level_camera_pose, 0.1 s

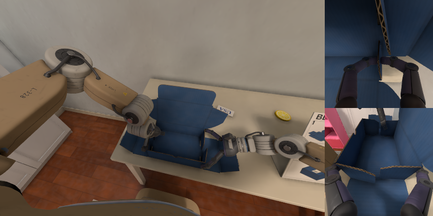R 177 537 239, -86 47 18, 20 0 98, 126, tips 0 -91 134, 0 91 136. L -39 548 317, 15 90 42, -97 5 24, 0, tips 0 10 130, 0 -5 130. Base. Camera 1371, 0 75 66, 100 1 0
R544634310414547518520500598126t500500500i500500500 L490637329515590542403505524000t500500500i500500500 B500500500

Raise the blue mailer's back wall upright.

R544634310413547517520500598126t500508506i500488506 L490637329516590541403506524000t500493497i500515489
